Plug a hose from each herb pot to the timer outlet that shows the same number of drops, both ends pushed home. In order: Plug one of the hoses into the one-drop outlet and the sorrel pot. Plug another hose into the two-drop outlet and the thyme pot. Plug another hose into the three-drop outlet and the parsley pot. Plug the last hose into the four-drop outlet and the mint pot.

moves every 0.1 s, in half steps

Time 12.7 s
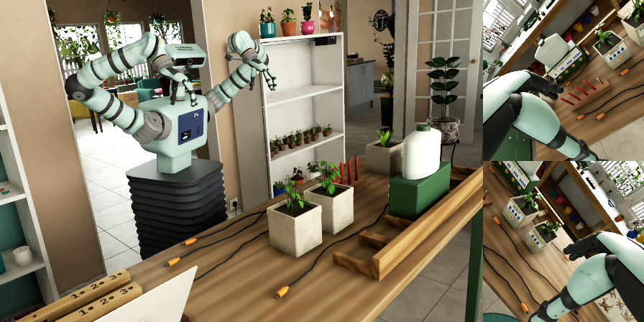C517 R451537549500600500578500437081t513490603i518589604m503590605e363519572 L517539617500600500422500562081t513510603i518411604m503410605e521516701

R498496504 L498498504
Lm500501500
Li498500500m500516499
Li496500500m500537488
Li496500500m501548468
Li497500500m502537463
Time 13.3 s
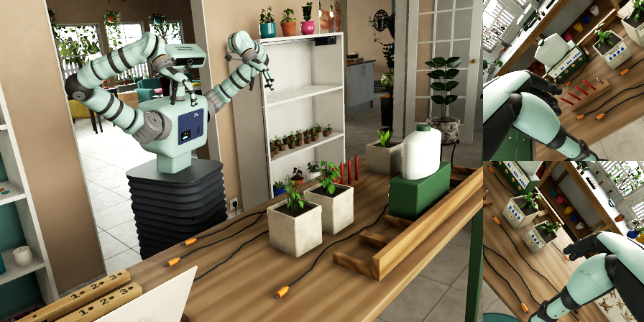C517 R451537549500600500578500437081t513490603i518589604m503590605e363519572 L517539617500600500422500563065t513510603i514411604m504454586e521516701

Lm502518471
Lm501505487
Lm500502494
Lm500500496
hold
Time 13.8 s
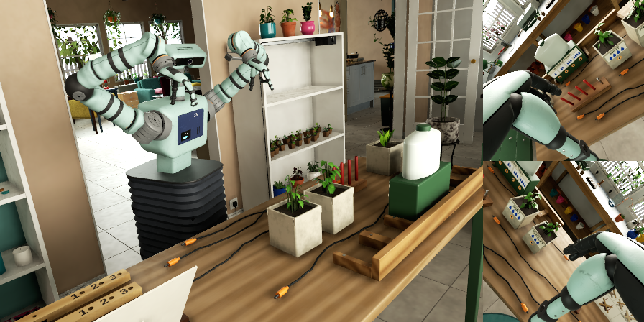C517 R451537549500600500578500437081t513490603i518589604m503590605e363519572 L517539617500600500422500563061t513511603i513411604m505464564e521516701

R506496500502500494500
R517494496508500486500e503510488
R525490491514500476500e502514484
R536484487520502467500e504520476
R547478481527504457500e508526471
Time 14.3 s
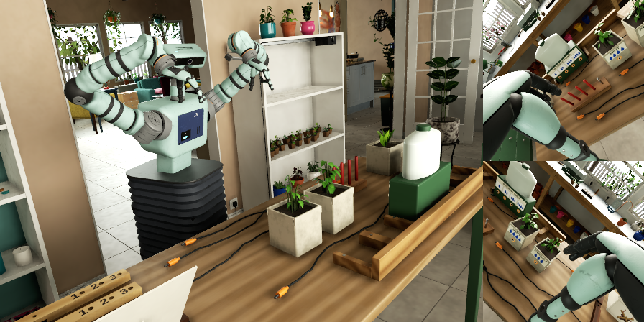C517 R459535546521597513576492436081t513490603i518589604m503590605e364522568 L517539617500600500422500563061t513511603i513411604m505463563e521516701

R555470473534504449500e510532465
R560460466542506442500e514538460
R564450455550512432500e519544456
R563440442559516425500e525552452
R558432424569518418500
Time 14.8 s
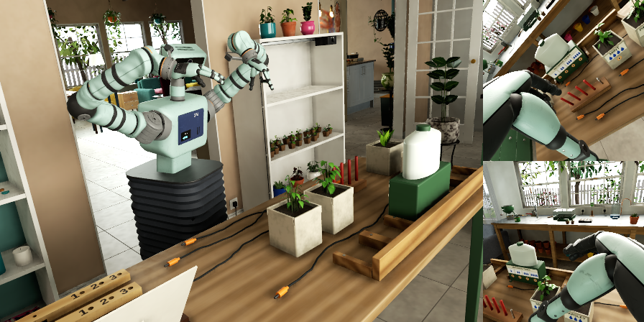C517 R478521534572551546561484422081t513490603i518589604m503590605e368533557 L517539617500600500422500563061t513511603i513411604m505463563e521516701

R553428405579522414500
R545432387592524410500
R541446372604522407500e571570449
R541468361615520405500e585564457
R549498362624518406500e609562463 L500496504
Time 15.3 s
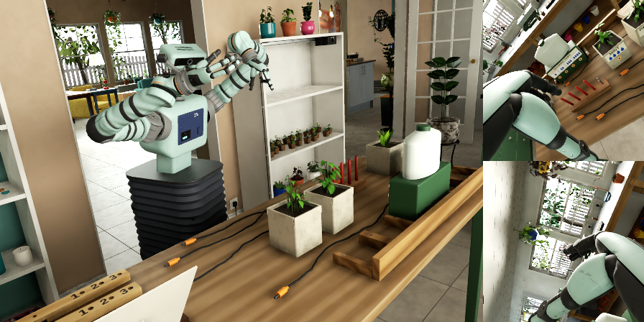C517 R490504498576439523545525415081t513490603i518589604m503590605e385550544 L517539617500600500422500563061t513511603i513411604m505463563e521516701

R562536377627516408500e628556473
R577572398631516416500e641544490
R577590426631516420500e639524504
R554596449629518426500e615506516
R519594465622520432500e582492517
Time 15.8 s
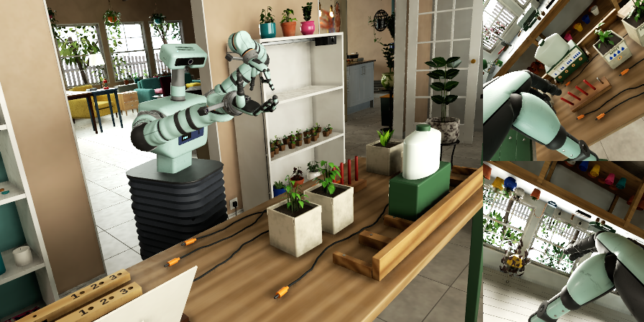C517 R505527471515437423572560465081t513490603i518589604m503590605e418559542 L517539617500600500422500562061t513511603i513411604m505463563e521516701

R489584474615520433500e550482515
R472578484607524432500e530476510
R467568497599526433500e517474507
R468558510593528437500e510480506
R474546522584528444500e507478505
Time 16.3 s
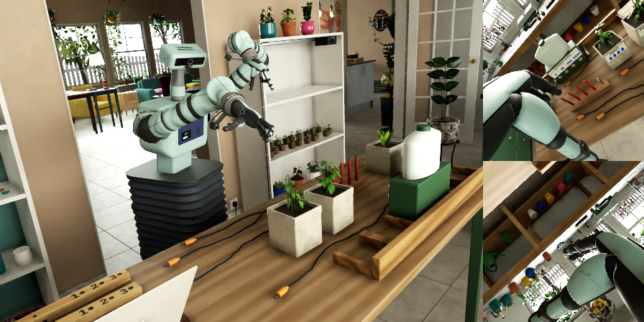C517 R497550468481530407596525488081t513490603i518589604m503590605e424554544 L517539617500600500422500563061t513511603i513411604m505463563e521516701

R481536531574526453500e505478504
R487526536565522460500e503484503
R490516535555520467500e507490503
R491510531546518474500e507490503
R496504526536512481500e509490504
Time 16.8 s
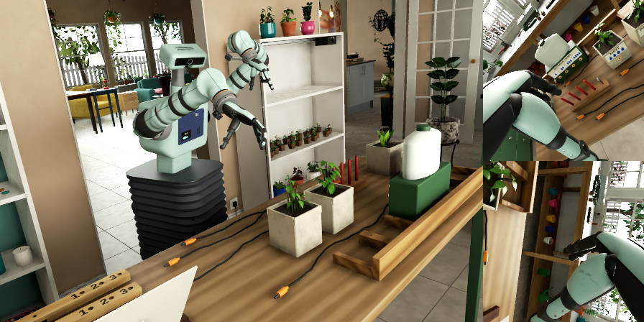C517 R494558477483579440597502476081t513490603i518589604m503590605e423550545 L517539617500600500422500562061t513511603i513411604m505463563e521516701

R498500521522508488500e507496503
R499498513511504494500e507500503
Re507500503
hold
R498496506500500500500
hold
R498496504
Ri499500500m500493500
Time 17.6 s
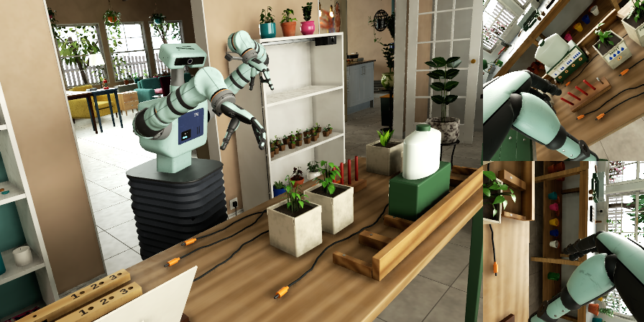C517 R494559478485584448596500473081t513490603i518589604m503590605e423549545 L517539617500600500422500563061t513511603i513411604m505463563e521516701

Ri497500500m500474495
Ri496500500m501455478
Ri496500500m502455461
Rm501472463
Rm500490478
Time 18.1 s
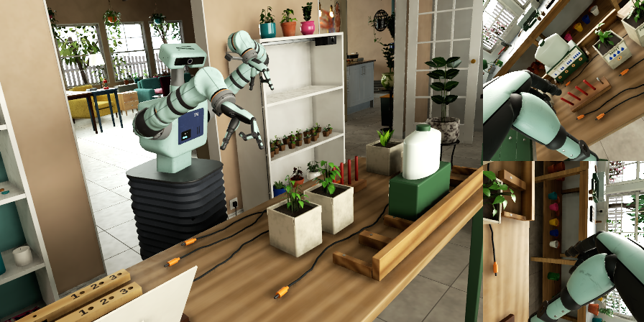C517 R494559478485584448596500473061t513490603i513588604m505537568e423549545 L517539617500600500422500563061t513511603i513411604m505463563e521516701

Rm501498494
Rm500500497
hold
B506502497
B515506491
B524511485
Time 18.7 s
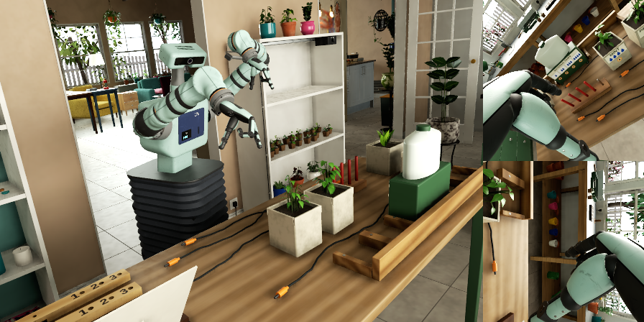C517 R493558477485584448596500472061t513489603i513588604m505537563e425549544 L518538616501600500423501564061t513511603i513411604m505463563e524516699

B533515481
B542517477
B549520472
B553522469
B557523467
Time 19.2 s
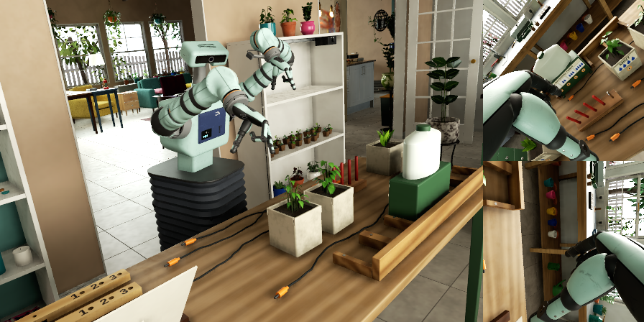C517 R501559466480584449593500463061t513489603i513588604m505537563e438549540 L539539602500600500429500571061t513511603i513411604m505463563e551516685

B559524466
R498496504 B559524466
B558523467
B555522468
B550520471
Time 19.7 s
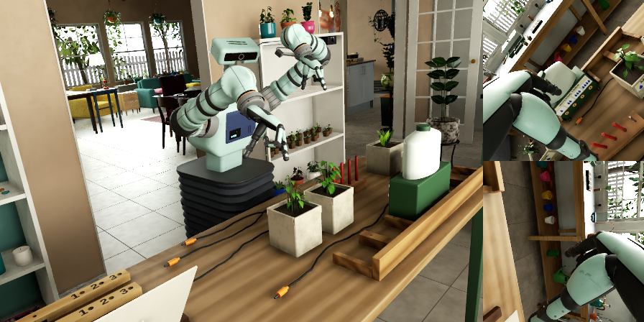C517 R508559450473584452587500451061t513489603i513588604m505537563e453549532 L562539580500600500439500579061t513511603i513411604m505463563e585516661

B544518474
B536515479
B527512484
B518508489
B509504495
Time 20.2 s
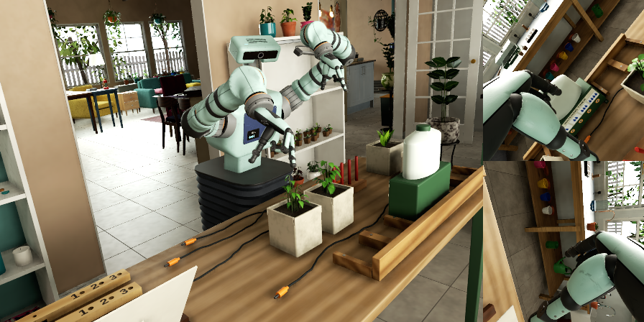C517 R510559441470584455584500445061t513489603i513588604m505537563e461549526 L574539566500600500445500583061t513511603i513411604m505463563e603516645

hold
hold
hold
hold
hold
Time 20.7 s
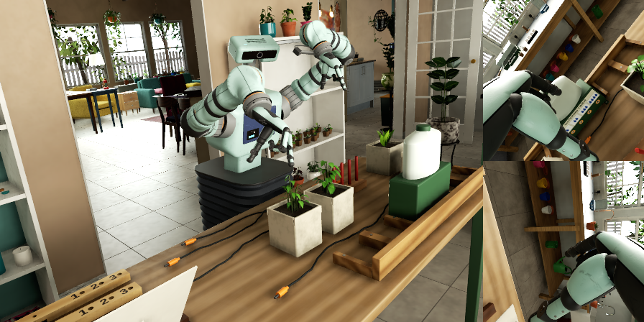C517 R509559441470584455583500445061t513489603i513588604m505537563e462549526 L573539566500600500445500584061t513511603i513411604m505463563e603516645

hold
hold
hold
hold
R502508505t500501500i500499500 L510516502501500498500t500499500i500501500
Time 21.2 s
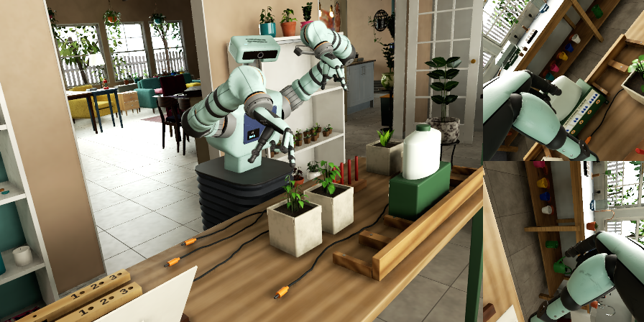C517 R509559441470584455583500445061t513489603i513588604m505537563e462549526 L574539566500600500445500584061t513511603i513411604m505463563e603516645

R507524503t500506501i500493500 L522542498503498497500t500494501i499506501
R508544501t500510499i500488493 L535568495505496493500t500490499i499511497
R507560503t500513495i500488491 L546586493506494490500t500488494i500515489
R505570504t500513488i500489487 L554598495510494487500t500487488i500513487
R505574504t500511487i500490491 L557604493512494486500t500489488i501510490
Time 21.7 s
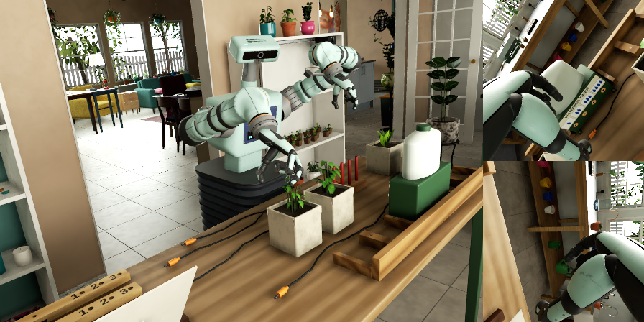C517 R511573441470584455583500445038t513504600i513572597m505537563e458556525 L584559564507600506442499581038t513497599i513429596m505463563e609525643

R502578505t500510491i500490495 L560606492512492486500t500489491i501510495
R502580505t500510496i501491499 L562606491511492483500t501489496i501510499e519566475
R502582505t501510499i501495500 L562606491511492483500t501490499i501511500
R500584506t501510500i501495500 L562606491513492484500t501490499i500505500
R498584506t500504500i500499499 L562606491513492484500t500495500i500501500
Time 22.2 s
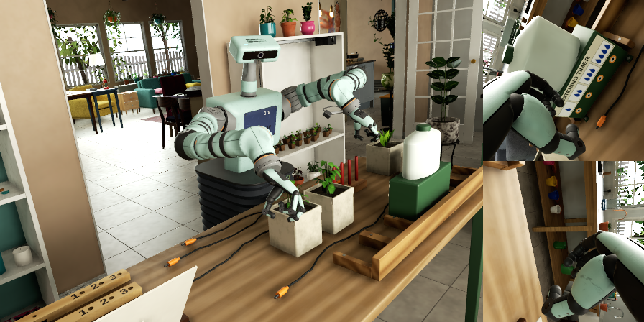C517 R512597441470584455583500445018t514518591i514560592m505537563e454566525 L602590562521596520436498576016t514481591i514442592m505463563e613541638

R498584506t499498499i500497498m500500499 L562606491511492483500t499502499i500502499m500500499
R498584504i500498500 L560608491511492483500t499505500i500502500
R497584503t500501500i500497501e510534502 L560608491511494483500t500499500
R497582503t501503500i500498501 L555600493508494486500t501497500
R497572503t501504500m500500501 L546588493506494490500t501496500m500500501
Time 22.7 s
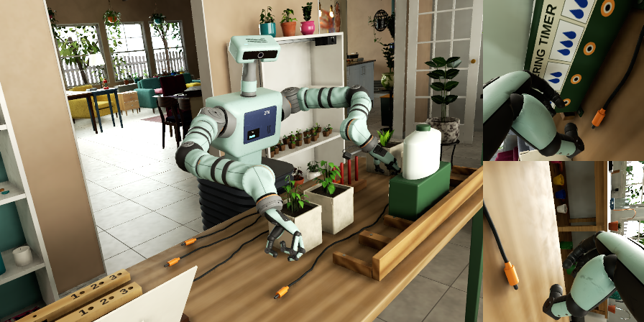C517 R511621441470584455583500445015t513519591i514557592m505537562e454576526 L619620559532589533430499571014t514480591i514444592m505463562e612560631

R498554504t500501500 L535564495503498493500t500500499i500502499
R499532502t501503499i501495498m500500499 L520540498502500494500t500497499i501505498m500500499
R498512504t500501500i500499500m501500500 L510518502t500500499i500501500m499500500
Rt500501499i500498499m501500500 Lt500497499i500503499m500500499
Rt500501501i499502501m500500501 Lt500499501i499497501m500500501
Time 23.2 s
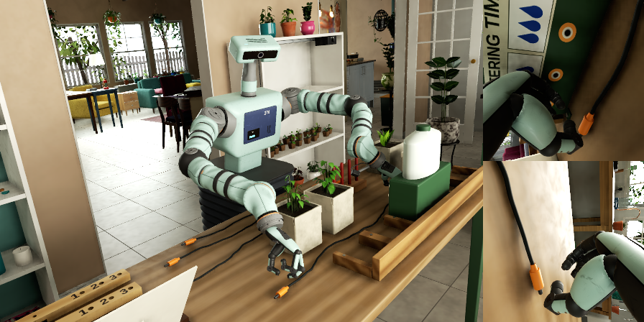C517 R511630441470584455583500445011t514522590i515554591m506537562e455580527 L625630558535586536429500570010t514478589i515446591m505463562e610567628

Ri500501500
hold
Li500499500
R500494504
R500492506 L500494504
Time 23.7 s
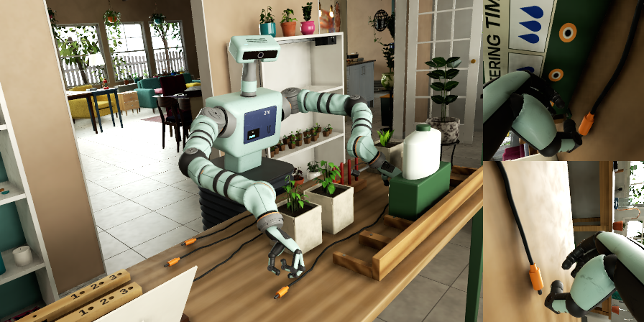C517 R511630441470584455584500445011t514523591i515555591m505537562e455580527 L625630558535586536429500570010t514477591i514444591m505463563e610567628

R500492506
hold
L498496504
hold
R500498504 L500500504
R503512508 L503514508
R507528509 L504530510
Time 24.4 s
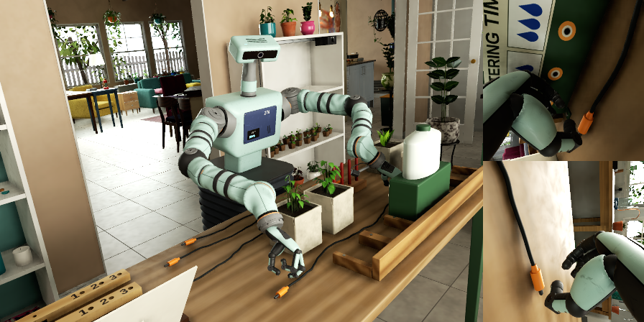C517 R511631442470584455583500445011t514523591i515555591m505537562e455581527 L625631559535586536429500570010t514477591i515444591m505463563e610568629

R505534509 L504536510500498500500
R505534509 L502534510
R501528507 L500530506
R500522504 L498522504
R498512504 L498512504
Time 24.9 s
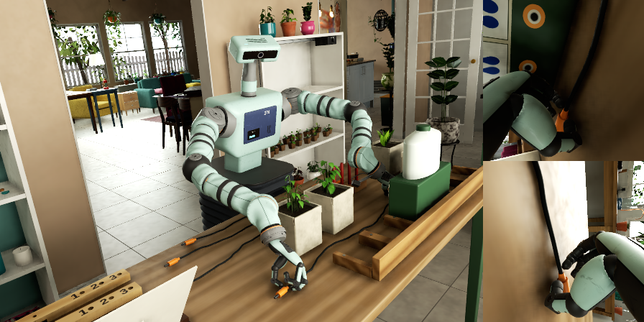C517 R512640442470584455584500445010t514523591i515555591m505537562e458585528 L626640560535586536428500570010t514477590i514444591m505463563e609573629

Rt501500500
Rt501499500
Ri500500501 Lt501501501i500501501
R501500503t501502500i500498501 Lt501498501i500502501
R501498503t501504501i500496501 L501500503t501496501i500504501
R501494503t501504500 L501496503t501496500
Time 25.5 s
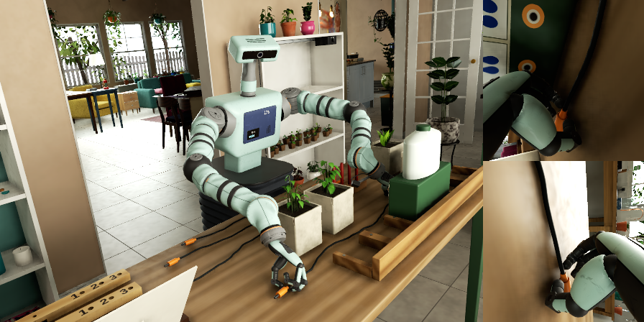C517 R512640443470584454583500445009t514525590i514555592m505537562e458586528 L625640560535586536428500570009t514475591i514444591m505463563e609574629

Ri501495500 Li501505500
R498496504t500502500i500495500 Li501505500
Ri501495500
Rt500496500i501495500 Lt500504500i500505500
Rt500496500i501495500 Li500505500
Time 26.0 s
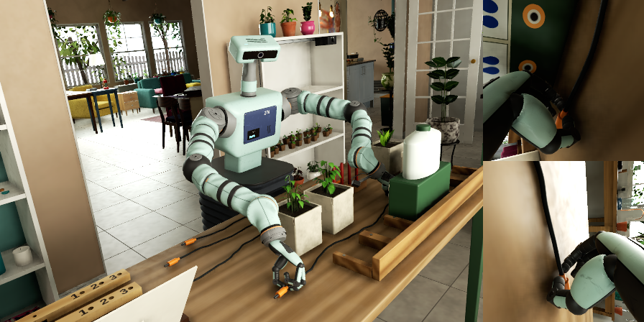C517 R512640443470584455583500445002t514528591i515548592m505537562e458585528 L626640560535586536428500570003t514473590i515450591m505463563e609573629

Ri500495500 Li500505500
Ri500495500 Li501505500
Rt500502499i500499499 Li500504500
Rt501507498i501496497m500500498 L498498504t500498499i500501499
Rt501509497i501494496m500500497 Lt501494498i501503498m500500498
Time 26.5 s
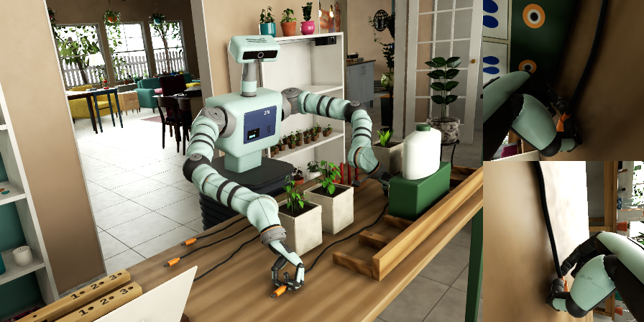C517 R512640443470584455583500445002t515526590i516544591m505537562e458585528 L626640560535586536428500570004t514476590i516456591m505463563e609573629

Rt501505499i501497499 Lt501490497i501506496m500500497
Rm500500497 Lt501494498i501504498
Rt500504499m500500497 Lt500497499i500503499m500500497
Ri500497499 Lm500500497
R500492504i500496498m500500497 L500494504t500497499
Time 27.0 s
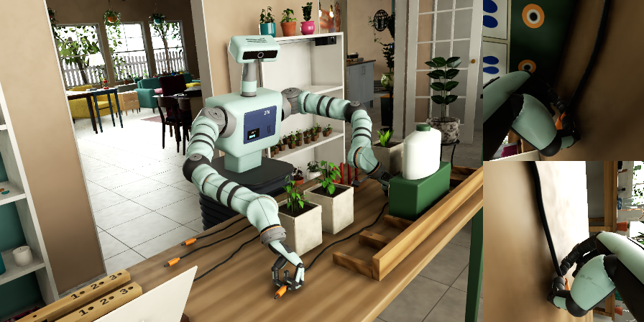C517 R512640443470584455583500445000t515528590i517544591m505537558e458585528 L625640560535586536428500570000t515473590i516456591m505463559e609573629

R498474506 L502478505m500500497
R497450507 L505456504
R495426511t501505498m500500498 L506432507e510460506
R493406512 L508414508t501496499i501504499m500499498e511448509
R492390514 L508400508
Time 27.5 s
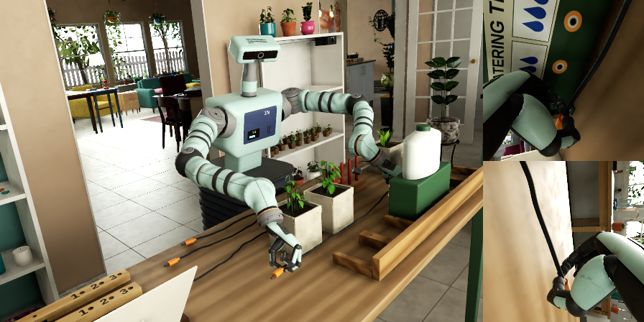C517 R511626444470584454584500445000t515528590i516543591m505537554e452578527 L627627561535586536429500570000t515473590i516456591m505463555e612565631

R493380517t501506498i501495498m500501499 L506388507
R495376517t501507497i501494497e486442498 L505382509t500495499
R494378519t501508497i502493496m500501499 L503382508t500494498i500505497
R494378519t501509496i502492495 L500380506t500495498
R496380520t501510496i502491495 L498378506
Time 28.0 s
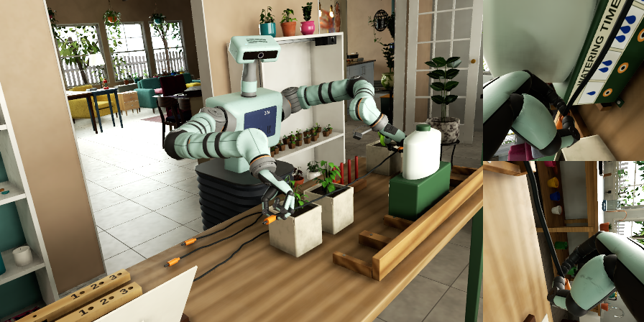C517 R509593448470584454584500445000t515528590i516543591m505538553e446563527 L628595562535587536429500570000t515472590i516457592m505462554e613548635

R498384521t501508497i502493496 L495378507t500494498
R499386523t501507497 L491378507t500495498
R500390526502502501500t501505498i501496498 L488378504
R504394528 L484378502
R507400529501500503500 L480380502
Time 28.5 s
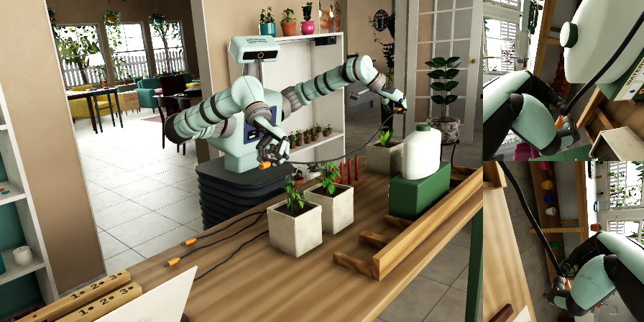C517 R509563454470584455583501445000t514528591i516543592m505538553e449552527 L625562562535586536429500570000t515472590i516457592m505462554e608531636

R507406531501498503500m500499501 L478380502t501494498
R509412534503498503500 L472382499
R512418538503496503500 L468384498500502500500i501506497m500500499
R516426544504492502500 L461386495500514500500t501493497i502507496
R521436548504488502500 L455390494502526501500t501492497
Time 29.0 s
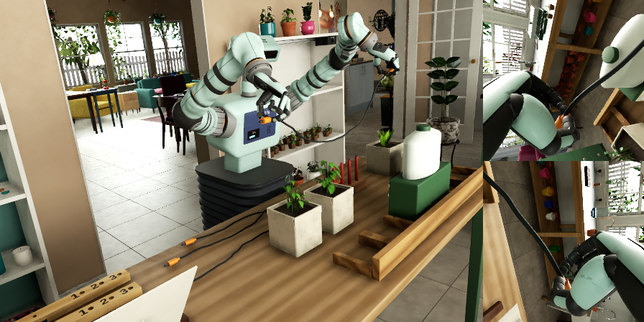C517 R512540463470585457585504448000t514528591i516543592m505537554e456542528 L617530560536587535432499573000t515472591i516457592m505462554e594518631

R523452549503486503500 L451404493504538502500t501491496i502508495m500500499
R526470548504482502500 L450420490506546502500t501490495i502509494
R528488546504480502500 L452438486506548502500
R528502542504478502500 L454454485505548504500
R525514539504478502500i501495497 L459470485505548504500
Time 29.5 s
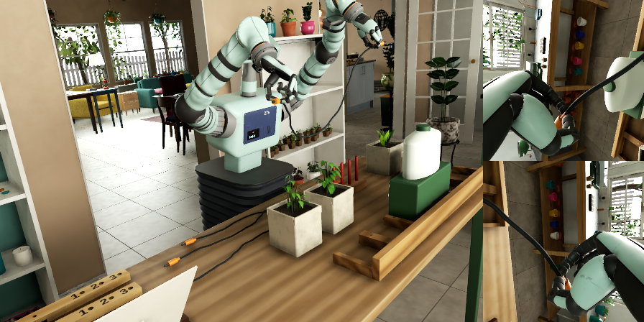C517 R519534475476586454593507464000t514528591i516543592m505537554e458539529 L604510556545587522467493594000t515472590i516457592m505462553e581512628

R524520536504478502500t501506497i501494496e492506499 L461480484506546502500
R520518530504482502500i501495497e491506501 L472490490504536502500t501492496i502508495
R512514522503486499500i500494496m500501499e497508497 L480496496501524503500t500493497i501507496
R507508514503492499500t501505498i500495497e502510496 L491498501501512503500t500495498i501505497
Lm500500501
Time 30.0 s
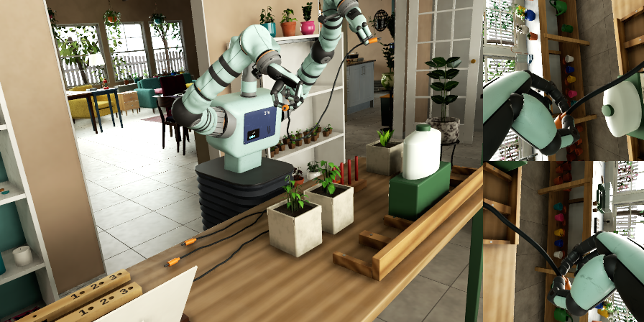C517 R524539481482586453597509478000t514528591i516543592m505538553e456541529 L597507551548587511496489599000t514472590i518457592m505462553e577511627

hold
R499496502m500499501 Li500505497
hold
hold
L499500508
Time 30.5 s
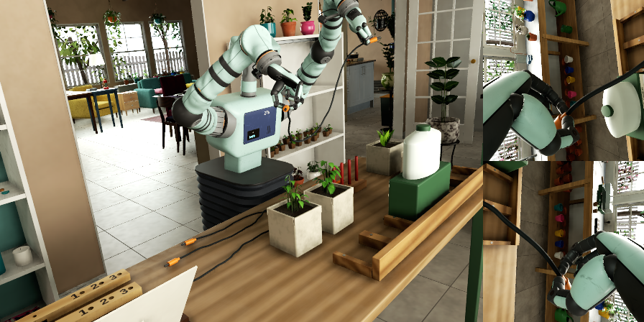C517 R524540481482587454597509479000t515528591i517543592m505537554e456541529 L597507551548587511496489599000t514472590i516457592m505462553e577511626

L501500509
hold
hold
hold
L498498506
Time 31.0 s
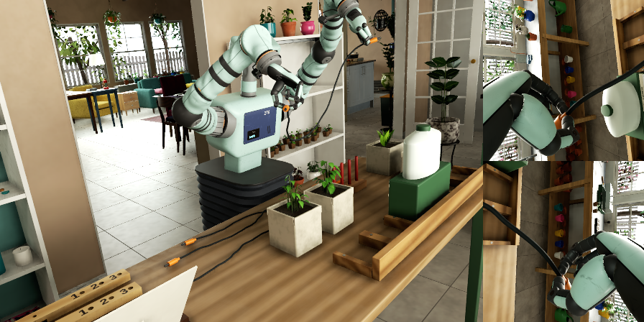C517 R524540481482587454597509478000t515528591i517543592m505537554e456541529 L597508552548587511496489599000t514472590i516457592m506462553e578511627

Re496486505
Re486468512
Re485462515
Re487464516
Re492468514
